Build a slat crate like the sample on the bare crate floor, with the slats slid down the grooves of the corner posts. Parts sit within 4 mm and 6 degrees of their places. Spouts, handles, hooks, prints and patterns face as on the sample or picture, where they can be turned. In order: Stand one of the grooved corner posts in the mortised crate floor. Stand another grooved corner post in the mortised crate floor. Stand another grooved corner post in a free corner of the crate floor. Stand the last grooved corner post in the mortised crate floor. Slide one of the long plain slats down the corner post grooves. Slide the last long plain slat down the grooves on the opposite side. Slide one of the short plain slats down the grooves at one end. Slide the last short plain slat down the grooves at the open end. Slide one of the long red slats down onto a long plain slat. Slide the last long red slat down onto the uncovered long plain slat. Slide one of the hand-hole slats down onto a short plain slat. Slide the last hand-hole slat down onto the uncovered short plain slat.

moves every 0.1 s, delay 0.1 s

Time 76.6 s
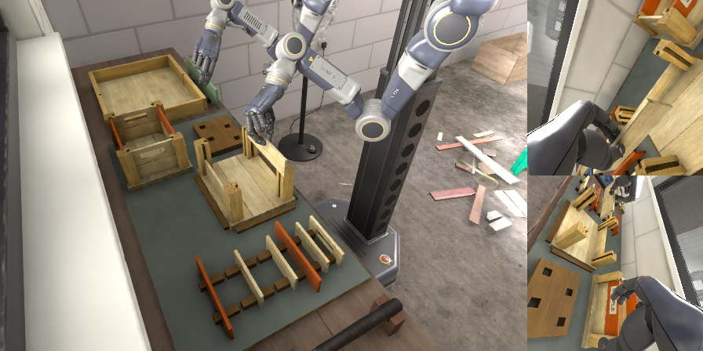C542 R443629512459591498505500400061t515509624i524584626m506584625r490540566l478539560e516630541 L494633435520589459587503548003t515464624i523446625m506446625r490457556l478458551e569630451

L502504537500500500500
L502506524
L502504511
hold
hold
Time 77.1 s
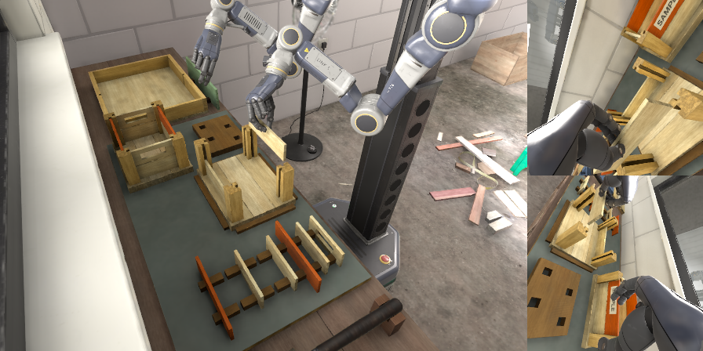C542 R443629512459591498505500400061t515509624i524584626m506584625r490540566l478539560e516630541 L494635447520589459587503548003t515464624i523446625m506446625r490457556l478458551e568629454

hold
hold
hold
L501503501499501499500t500487496
L500506502498502497500
L500506501
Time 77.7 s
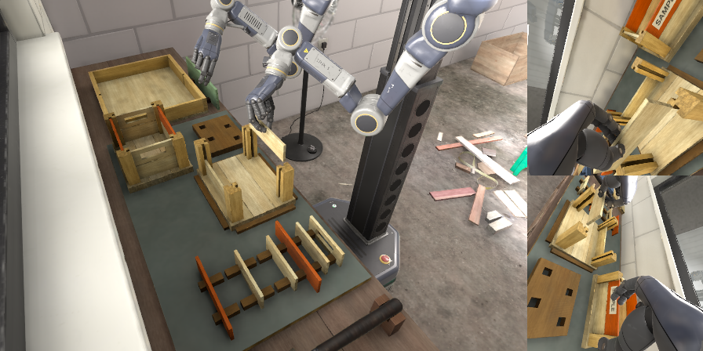C542 R443629512459591498505500400061t515509624i524584626m506584625r490540566l478539560e516630541 L494636447521588458588501547003t514464624i523446625m506446625r490457556l478458551e568629454

L501505500
L502504499
L502503500
L500503501
L500503502
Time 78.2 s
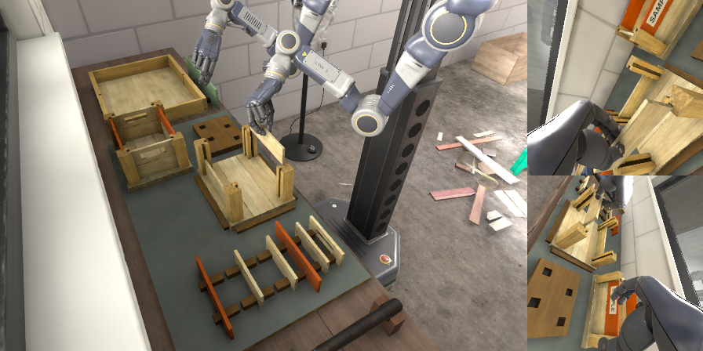C542 R443629512459591498505500400061t515509624i524584626m506584625r490540566l478539560e516630541 L494639448522588457588501547003t514464624i523446625m506446625r490457556l478458551e569630454

L500503502
L501503501501500500500
L502503500501500501500
L502502499502500501500
hold
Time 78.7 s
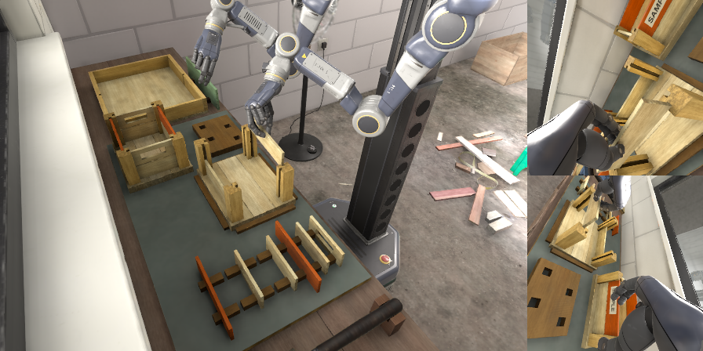C542 R443629512459591498505500400061t515509624i524584626m506584625r490540566l478539560e516630541 L494640448521589459588501547003t514464624i523446625m506446625r490457556l478458551e570630453

hold
L501499499500499501500
L502498499501499502500
L503498498i499506498
L503499498
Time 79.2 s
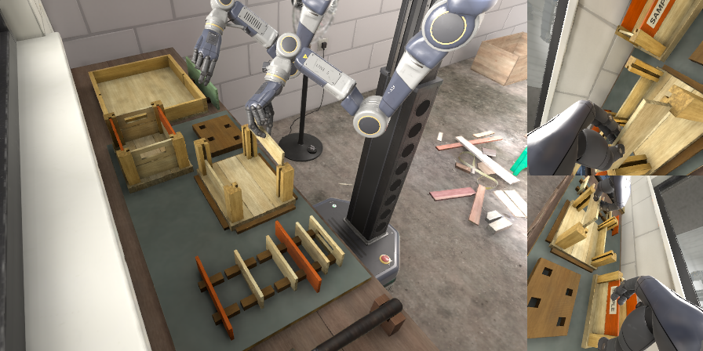C542 R443629513459591498505500400061t515509624i524584626m506584625r490540566l478539560e516630541 L494640448520590461588502548003t514464624i523446625m506446625r490457556l478458551e570630453

L502501498498500499500
L501502500497500499500
L501502501498500499500
L501502501499500499500
L501501500499500500500
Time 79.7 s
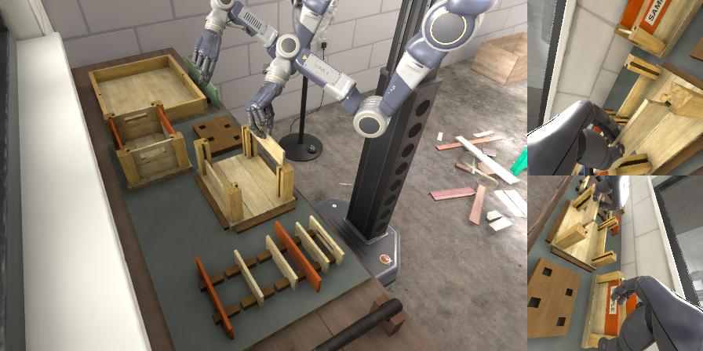C542 R443629513459591498505500400061t515509624i524584626m506584625r490540566l478539560e516630541 L494641448522588458588502548003t514464624i523446625m506446625r490457556l478458551e570630453

hold
hold
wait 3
L502499499
hold
hold
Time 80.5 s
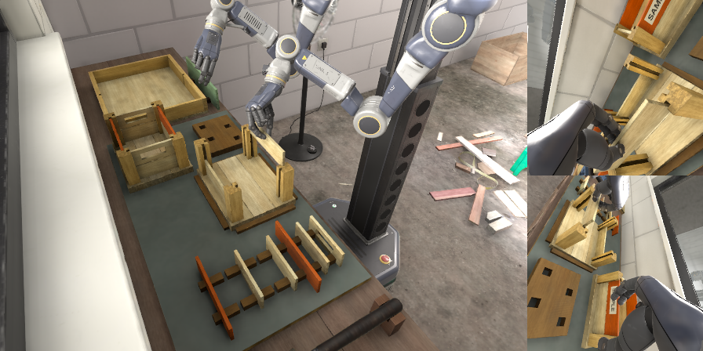C542 R443629512459591498505500400061t515509624i524584626m506584625r490540566l478539560e516630541 L494641447521588457588502548003t514464624i523446625m506446625r490457556l478458551e570630453

hold
L501508499
L501516499
L502523499501500501500
L502528500
